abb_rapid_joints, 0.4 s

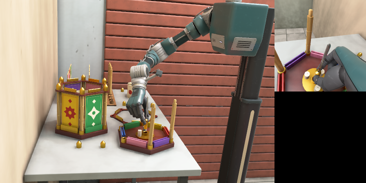R joints 50 20 -80 88 68 -42 14, 441 161 82, -34 25 -91, 60 80 0, 3, tips 15 33 124, 16 58 125, 6 45 63, -10 42 56, -22 42 51. Torso joints 778. Base. Camera 667 1198 514, -17 -95 -28, -99 15 7
MoveAbsJ [49.6,20.1,-80.1,87.8,68.2,-42.4,14.5], vmax, fine, tool0;
g_MoveTo 3.5;
Set_thumb [15.0,32.7,123.7];
Set_index [15.8,57.7,125.3];
Set_middle [6.4,44.8,63.2];
Set_ring [-9.9,42.2,56.2];
Set_little [-21.6,41.6,50.8];
Set_torso [777.6];
Set_base [0.0,0.0,0.0];

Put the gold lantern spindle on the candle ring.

MoveAbsJ [49.2,19.7,-80.3,86.9,68.4,-41.6,13.0], vmax, fine, tool0;
g_MoveTo 0.0;
Set_thumb [17.0,48.3,118.6];
Set_index [18.1,43.4,120.2];
Set_middle [6.3,44.8,63.1];
Set_ring [-10.3,41.7,56.9];
Set_little [-21.2,41.6,50.7];
Set_base [-0.1,0.0,0.0];
